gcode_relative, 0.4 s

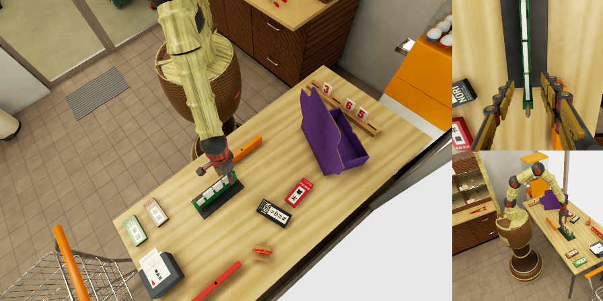R 372 -407 932, 0 0 -100, -92 40 0, 46. Base. Camera 669 -669 1870, -33 34 -88, 87 48 -14

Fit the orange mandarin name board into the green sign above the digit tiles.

G91 G1 X10.0 Y28.8 Z36.4 A-7.1 B3.1 C-0.2 S46.0
